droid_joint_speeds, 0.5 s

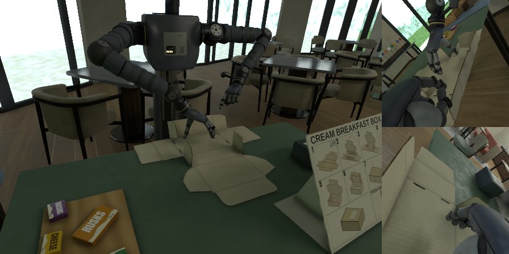R joints 82 28 -115 96 76 -22 -6, 502 -1 825, 13 3 -99, 20 98 5, 96, tips 15 -12 123, 21 106 124, 4 106 126, -12 107 121, -28 103 103. L joints 29 91 -77 136 -4 -9 61, 328 223 867, 19 -21 -96, -64 71 -29, 0, tips 32 -78 94, 28 -110 122, 5 -40 64, -10 -37 58, -22 -37 54. Torso joints 708. Base. Camera 1348 -348 1311, -84 31 -44, 33 94 3

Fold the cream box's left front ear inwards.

[-0.07, -0.08, 0.14, -0.27, 0.87, -0.25, -1.23, 0.00, 0.000, 0.000, 0.000, 0.000, 0.000, 0.000, 0.000, 0.000, 0.000, 0.000, 0.000, 0.000, 0.000, 0.000, 0.000, 0.10, 0.03, -0.24, 0.01, -1.04, -0.01, 0.94, 1.00, 0.000, 0.000, 0.000, 0.000, 0.000, 0.000, 0.000, 0.000, 0.000, 0.000, 0.000, 0.000, 0.000, 0.000, 0.000, 0.000, 0.000, 0.000, 0.000]
